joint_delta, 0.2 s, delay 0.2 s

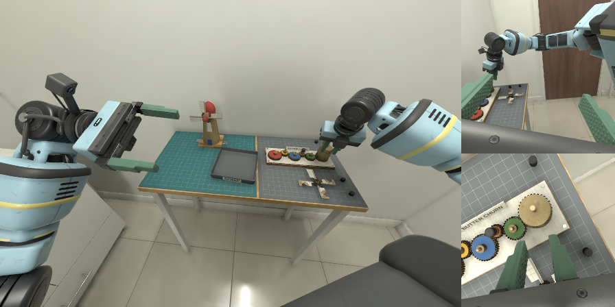R joints 84 71 -44 103 63 -95 -118, 523 -502 98, 25 -22 -94, -63 -77 2, 28. L joints 84 16 -23 93 -59 86 -63, 473 27 297, -40 -91 -7, -86 40 -31, 110. Torso joints 354. Head -17 41. Camera 213 -25 463, 72 -22 -66, -29 -96 0

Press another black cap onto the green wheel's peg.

R371658484648453621714500 E499500
